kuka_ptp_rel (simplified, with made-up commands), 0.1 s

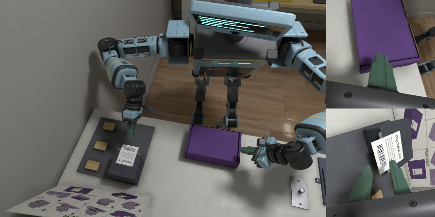R joints 125 87 -88 128 -120 67 -35, 513 -422 953, 67 -9 -74, 73 -10 67, 30. L joints 131 27 -102 74 -36 75 -81, 547 50 954, -34 -61 -72, -88 48 1, 0. Torso joints 347. Base. Camera 924 -173 1812, -54 -12 -83, -11 99 -7

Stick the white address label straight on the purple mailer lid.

R: PTP_REL {A1 -1.01, A2 -0.40, A3 -0.53, A4 -0.79, A5 -1.12, A6 -1.22, A7 0.33}
L: GRIP(0.1)
